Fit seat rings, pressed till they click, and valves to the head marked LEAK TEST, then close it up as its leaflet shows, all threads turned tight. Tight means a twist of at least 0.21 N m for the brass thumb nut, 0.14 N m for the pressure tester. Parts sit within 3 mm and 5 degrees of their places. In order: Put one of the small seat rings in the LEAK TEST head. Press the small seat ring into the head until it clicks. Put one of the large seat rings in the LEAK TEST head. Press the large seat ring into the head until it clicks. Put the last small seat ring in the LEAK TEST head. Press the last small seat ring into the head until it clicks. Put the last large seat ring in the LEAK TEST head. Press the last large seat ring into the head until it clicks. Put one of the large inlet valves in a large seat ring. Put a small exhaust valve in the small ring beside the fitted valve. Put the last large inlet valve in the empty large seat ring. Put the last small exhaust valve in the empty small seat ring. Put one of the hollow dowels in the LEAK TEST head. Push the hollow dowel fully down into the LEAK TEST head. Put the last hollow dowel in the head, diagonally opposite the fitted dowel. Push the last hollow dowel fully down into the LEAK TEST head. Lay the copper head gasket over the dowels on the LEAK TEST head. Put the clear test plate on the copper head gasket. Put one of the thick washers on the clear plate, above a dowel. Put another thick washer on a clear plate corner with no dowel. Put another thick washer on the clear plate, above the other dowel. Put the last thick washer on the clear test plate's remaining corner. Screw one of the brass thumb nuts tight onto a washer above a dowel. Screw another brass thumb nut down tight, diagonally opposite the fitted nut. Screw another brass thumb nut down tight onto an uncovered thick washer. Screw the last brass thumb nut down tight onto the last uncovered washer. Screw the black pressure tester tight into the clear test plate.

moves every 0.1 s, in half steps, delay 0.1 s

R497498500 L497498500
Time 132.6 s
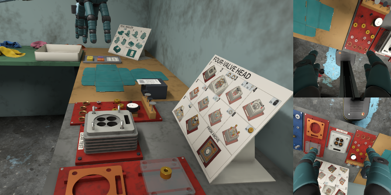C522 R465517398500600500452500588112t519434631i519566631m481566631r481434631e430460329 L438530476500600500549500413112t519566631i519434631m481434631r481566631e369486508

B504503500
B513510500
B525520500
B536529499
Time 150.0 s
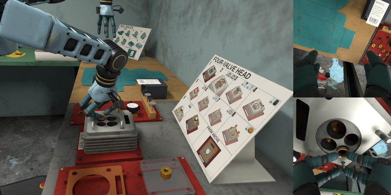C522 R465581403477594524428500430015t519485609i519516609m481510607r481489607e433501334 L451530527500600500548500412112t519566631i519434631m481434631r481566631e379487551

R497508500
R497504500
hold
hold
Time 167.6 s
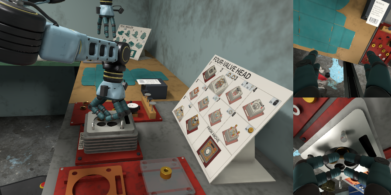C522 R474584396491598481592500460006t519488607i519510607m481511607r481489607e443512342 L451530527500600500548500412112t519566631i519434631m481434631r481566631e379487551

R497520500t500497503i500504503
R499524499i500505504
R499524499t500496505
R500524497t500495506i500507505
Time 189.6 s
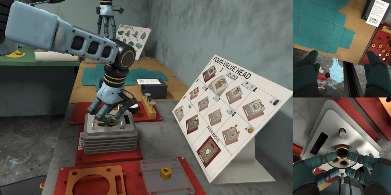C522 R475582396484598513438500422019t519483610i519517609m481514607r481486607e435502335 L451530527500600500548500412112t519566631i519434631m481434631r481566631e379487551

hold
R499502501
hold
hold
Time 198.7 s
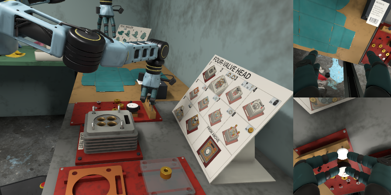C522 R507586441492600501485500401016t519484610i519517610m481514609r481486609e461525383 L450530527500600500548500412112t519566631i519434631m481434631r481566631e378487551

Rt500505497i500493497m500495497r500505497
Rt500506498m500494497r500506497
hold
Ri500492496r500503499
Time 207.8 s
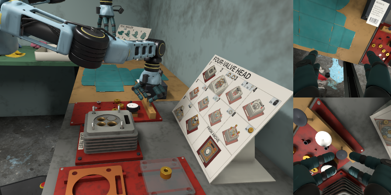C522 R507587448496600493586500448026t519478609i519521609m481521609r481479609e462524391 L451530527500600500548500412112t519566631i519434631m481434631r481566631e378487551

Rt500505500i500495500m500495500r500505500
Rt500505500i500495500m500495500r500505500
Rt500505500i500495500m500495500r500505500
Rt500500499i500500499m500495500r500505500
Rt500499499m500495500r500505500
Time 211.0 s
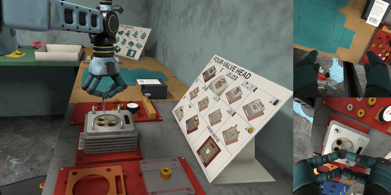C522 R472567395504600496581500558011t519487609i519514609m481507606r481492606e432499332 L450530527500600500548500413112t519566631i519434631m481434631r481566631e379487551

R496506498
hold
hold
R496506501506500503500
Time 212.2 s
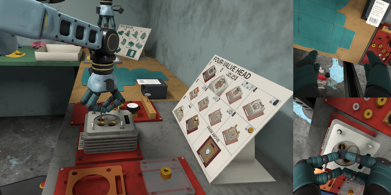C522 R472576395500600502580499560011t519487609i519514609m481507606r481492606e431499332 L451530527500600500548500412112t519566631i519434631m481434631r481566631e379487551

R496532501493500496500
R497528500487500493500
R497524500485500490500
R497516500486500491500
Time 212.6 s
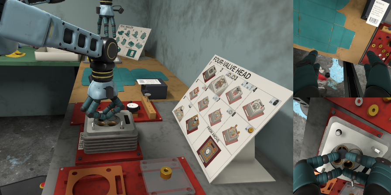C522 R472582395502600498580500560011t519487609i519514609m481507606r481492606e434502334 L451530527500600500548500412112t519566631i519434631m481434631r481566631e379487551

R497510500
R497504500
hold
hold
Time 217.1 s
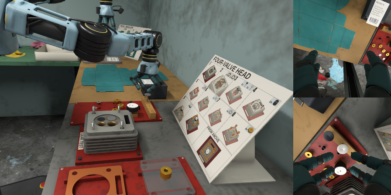C522 R504580459495600492586500449033t519476609i519525609m481525610r481476609e462522401 L450530527500600500548500412112t519566631i519434631m481434631r481566631e378487551

hold
hold
R497512497
R496524496
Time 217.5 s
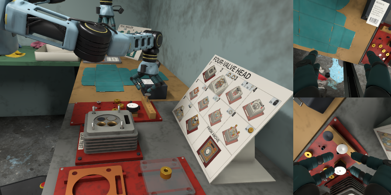C522 R504581459495600493586500448033t519476609i519525609m481525610r481476609e462522401 L450530527500600500548500412112t519566631i519434631m481434631r481566631e378487551

R496530496
R497528497
R497520497
R499514499
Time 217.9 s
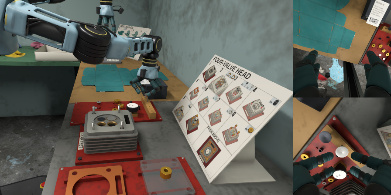C522 R504586459495600492586500448033t519476609i519525609m481525610r481476609e462524401 L451530527500600500548500412112t519566631i519434631m481434631r481566631e378487551

hold
hold
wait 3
Rt500506500i500494500m500495499r500506500
Rt500512500i500488500m500489499r500512500
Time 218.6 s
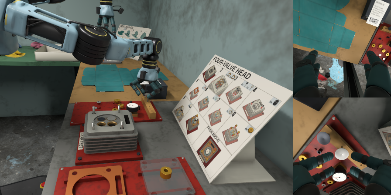C522 R504587459495600493586500449033t519476609i519525609m481525610r481476609e461524401 L450530527500600500548500412112t519566631i519434631m481434631r481566631e378487551

Rt500512500i500488500m500489500r500512500
Rt500501499i500498499m500498499r500502499
Rt500499498i500499498m500499498r500500498
Rt500499497i500498496m500500497r500500497
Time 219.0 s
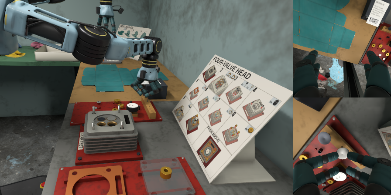C522 R504586459496600493586500449016t519484609i519517610m481516609r481485609e461524401 L450530527500600500548500412112t519566631i519434631m481434631r481566631e378487551

Rt500505498i500493497m500493497r500506497
Ri500493497
Ri500493497m500494498r500506498
Rt500505498m500497499r500503499
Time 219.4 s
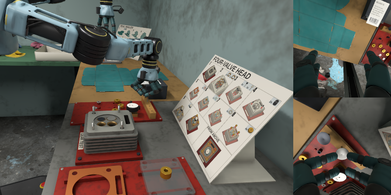C522 R504586459496600493586500449016t519484608i519517609m481512606r481489606e461524401 L450530527500600500548500412112t519566631i519434631m481434631r481566631e378487551

Ri500492496
hold
R497498497
R497482497
R497464497
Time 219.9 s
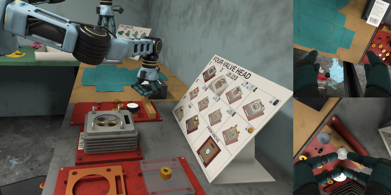C522 R504586459496600493586500449016t519485609i519517609m481510605r481491605e462524401 L450530527500600500548500412112t519566631i519434631m481434631r481566631e378487551

R496442496500502500500
R492432488500506500500
R480428464500524500500
R466430436500544500500
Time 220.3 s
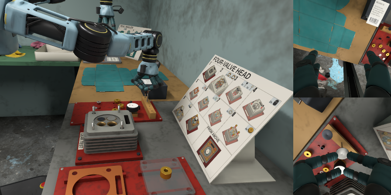C522 R504577458496600493585500447016t519485609i519517609m481510605r481491605e463521397 L450530527500600500548500412112t519566631i519434631m481434631r481566631e378487551

R450436404501564499500
R439442384501578499500
R434450373501586501500
R432456368501592501500
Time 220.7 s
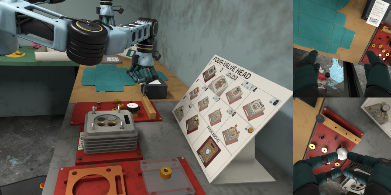C522 R496566442495600496560500420016t519485609i519517609m481510605r481491605e461520374 L451530527500600500548500412112t519566631i519434631m481434631r481566631e378487551

R435464368500594503500
R435472368499594501500
R438480368499594501500
R438490368499594501500
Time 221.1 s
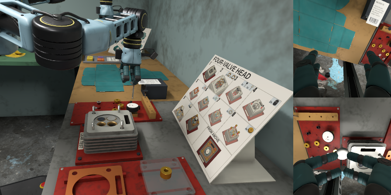C522 R485561420495600500510501400016t519485609i519517609m481510605r481491605e450514350 L451530527500600500548500412112t519566631i519434631m481434631r481566631e378487551

R443508374499590501500
R449526386499582501500
R462542417499560501500
R476548449499538501500
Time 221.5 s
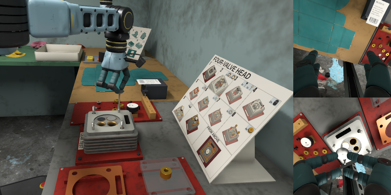C522 R476563399496600503459501409016t519485609i519517609m481510605r481491605e434500334 L450530527500600500548500412112t519566631i519434631m481434631r481566631e379487551

R488536476500518500500
hold
hold
hold
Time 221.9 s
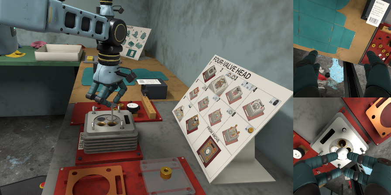C522 R474568395496600503449500414016t519485609i519517609m481510605r481491605e432498333 L451530527500600500548500412112t519566631i519434631m481434631r481566631e379487551

hold
hold
hold
R499498501
R497498503
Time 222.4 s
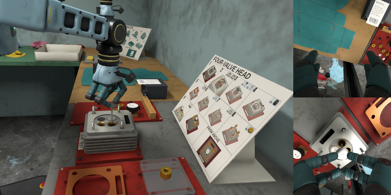C522 R474568394496600503449500414016t519485609i519517609m481510605r481491605e432498333 L451530527500600500548500412112t519566631i519434631m481434631r481566631e379487551

R497498503
hold
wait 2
R497504503496500498500
R497512503492500497500
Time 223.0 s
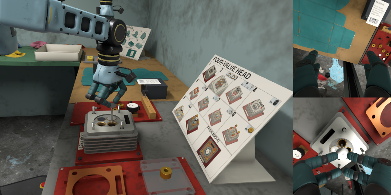C522 R474568395496600503449500414016t519485609i519517609m481510605r481491605e432498333 L451530527500600500548500412112t519566631i519434631m481434631r481566631e379487551

R497520503492500497500
R497524503492500497500
R499526501
R496528501
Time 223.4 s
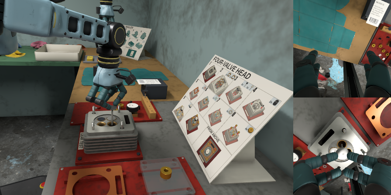C522 R474572395497600498449497414016t519485609i519517609m481510605r481491605e434501334 L451530527500600500548500412112t519566631i519434631m481434631r481566631e379487551

R497532500
R497534500
R497534500503500500500
R497532500506500503500
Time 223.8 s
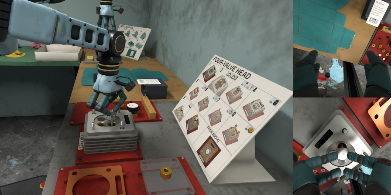C522 R474578395497600498449497414016t519485609i519517609m481510605r481491605e435502335 L451530527500600500548500412112t519566631i519434631m481434631r481566631e379487551

R497528500508500506500
R497524500511500509500
R497518500
R497510500506500503500
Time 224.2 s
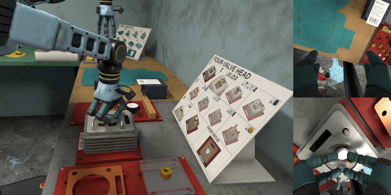C522 R474583395493600503449499414016t519485609i519517609m481510605r481491605e435503335 L451530527500600500548500412112t519566631i519434631m481434631r481566631e379487551

R499504501
hold
hold
hold
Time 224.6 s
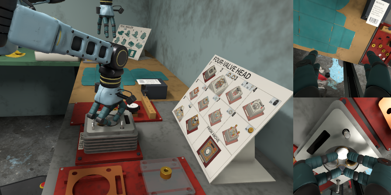C522 R474584395493600504449500414016t519485609i519517609m481510605r481491605e435503335 L451530527500600500548500412112t519566631i519434631m481434631r481566631e379487551

Rt500503499i500496498
Rt500500499i500500501
Rt500498500i500502500m500502500r500498500
Rt500495500i500505500m500505500r500495500
Rt500494500i500506499m500508501r500491501
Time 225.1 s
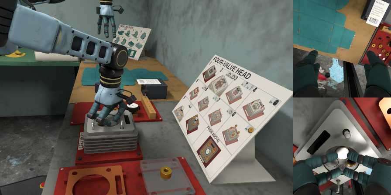C522 R474584395493600504449500414018t519484609i519518610m481510605r481490605e435503335 L451530527500600500548500412112t519566631i519434631m481434631r481566631e379487551

Rt500496500i500503500m500508503r500491503
Rm500507503r500493503
hold
hold
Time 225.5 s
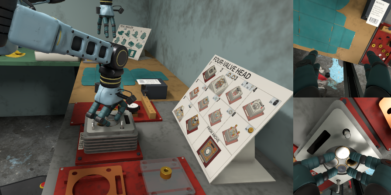C522 R474584395493600504449500414026t519479609i519522609m481519608r481481608e435503335 L451530527500600500548500412112t519566631i519434631m481434631r481566631e379487551

Rr500498501
Rm500501501
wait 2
R498478504500502500500t500499500i500501500m500501500r500499500
R501458516500506500500m500501500
R514444550500520500500
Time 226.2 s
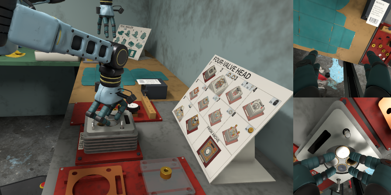C522 R475581396493600504448500415027t519478609i519522609m481521609r481479609e435503335 L451530527500600500548500412112t519566631i519434631m481434631r481566631e379487551

R528446590500534500500m500501500
R541456630500550500500
R550470651500558500500
R554482664500564500500e589582628
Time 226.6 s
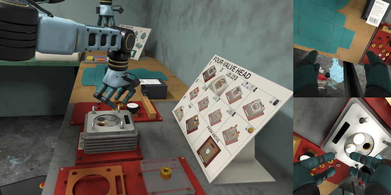C522 R481573414494600506428499430028t519478609i519522609m481522609r481478609e446514345 L451530527500600500548500412112t519566631i519434631m481434631r481566631e379487551

R554490667501566499500
R554496667500566497500
R554502664500566497500
R556510663500566497500
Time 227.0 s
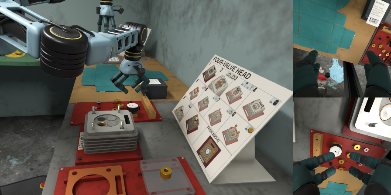C522 R491573442495600507407499462028t519478609i519522609m481522609r481478609e458524370 L451530527500600500548500412112t519566631i519434631m481434631r481566631e378487551

R557516661502566496500
R556522654502562496500
R552526644502558496500
R541530613502546496500
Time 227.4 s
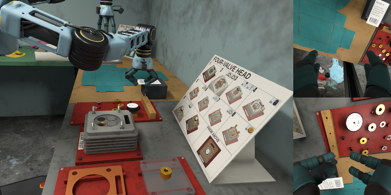C522 R501576469498600508400498499028t519478609i519522609m481522609r481478609e461525399 L451530527500600500548500412112t519566631i519434631m481434631r481566631e378487551

R528532581502534496500
R516524543502520496500
hold
hold
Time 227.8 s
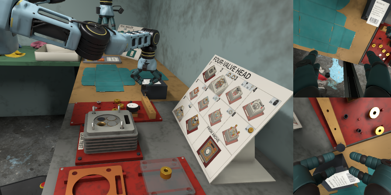C522 R505580480500600508401499514028t519478609i519522609m481522609r481478609e459523413 L450530527500600500548500412112t519566631i519434631m481434631r481566631e378487551

hold
hold
R499500499
hold
R497506497
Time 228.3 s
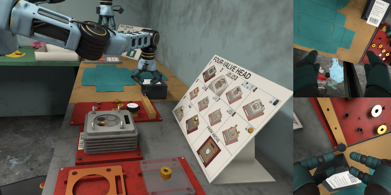C522 R505580480501600509401500515028t519478609i519522609m481522609r481478609e459523413 L450530527500600500548500412112t519566631i519434631m481434631r481566631e378487551

R500516494
R499526493
R500528494
R497524497
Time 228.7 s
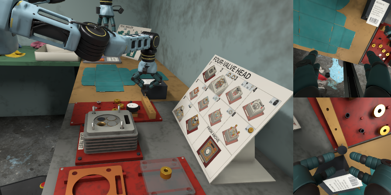C522 R505584479501600508401500514028t519478609i519522609m481522609r481478609e458525413 L450530527500600500548500412112t519566631i519434631m481434631r481566631e378487551

R497518497
R497510497
hold
hold
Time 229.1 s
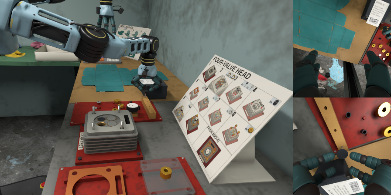C522 R505587479501600509401500514028t519478609i519522609m481522609r481478609e458525414 L450530527500600500548500412112t519566631i519434631m481434631r481566631e378487551

hold
hold
hold
R497498497
R496498496
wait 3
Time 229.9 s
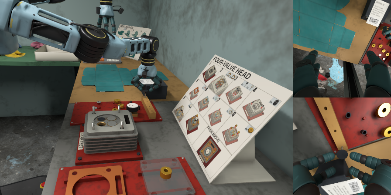C522 R505587479501600509401500514028t519478609i519522609m481522609r481478609e458526413 L450530527500600500548500412112t519566631i519434631m481434631r481566631e378487551

Rt500505500i500495500m500495500r500505500
hold
Rt500505500i500495500m500495500r500505500
Rt500505500i500495500m500495500r500505500
Rt500505500i500495500m500495500r500505500
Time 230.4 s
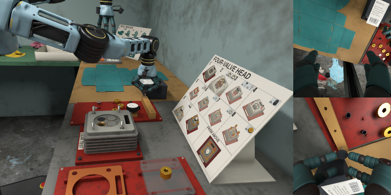C522 R505587479501600509401500514019t519483609i519518609m481517609r481483609e458526413 L450530527500600500548500412112t519566631i519434631m481434631r481566631e378487551

Rt500501500i500499500m500495500r500505500
Rt500499500m500495500r500505500
Rt500501499i500498498m500499499r500501499
Rt500503498i500495497m500498498r500502498
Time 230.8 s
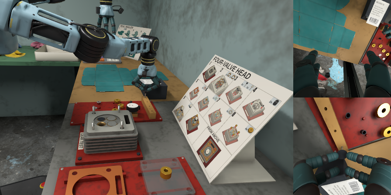C522 R505586479501600509401500514015t519485609i519516609m481512609r481488609e458525413 L450530527500600500548500412112t519566631i519434631m481434631r481566631e378487551

hold
Rt500503499i500495498m500498498r500502498
Rt500504499
Rt500504498i500495497m500497498r500502498
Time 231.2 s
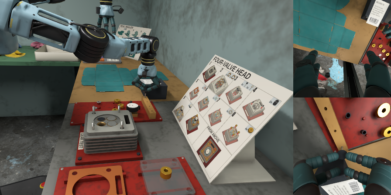C522 R505586479501600508401500514012t519486608i519514608m481511607r481490607e458525413 L450530527500600500548500412112t519566631i519434631m481434631r481566631e378487551

Ri500494497r500503499
Rt500505498i500493496m500497499r500503499
hold
R499498499
R499482499
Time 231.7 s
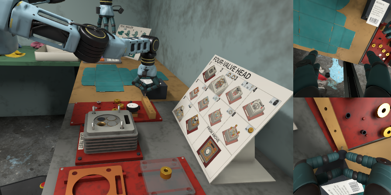C522 R505586479501600508401500515012t519487609i519515609m481508606r481493605e458525413 L450530527500600500548500412112t519566631i519434631m481434631r481566631e378487551

R497462497
R496440496
R492430488500502500500
R482424461500508500500
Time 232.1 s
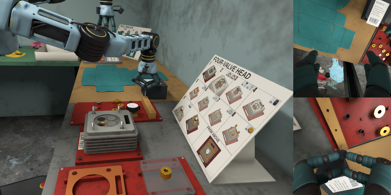C522 R505580479501600509401500515012t519487609i519515609m481508606r481493606e460523411 L451530527500600500548500412112t519566631i519434631m481434631r481566631e378487551

R472426430499514501500
R460434394499518501500
R452442372499522501500
R445452359499524501500
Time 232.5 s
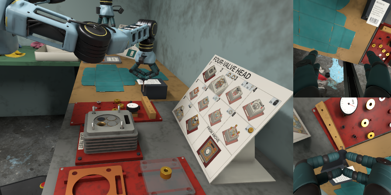C522 R501568467503600508403501522011t519487609i519515609m481508606r481493606e462523392 L450530527500600500548500412112t519566631i519434631m481434631r481566631e378487551

R442458353497526503500
R442466353497526503500
R441472352496526504500
R441480352496526504500
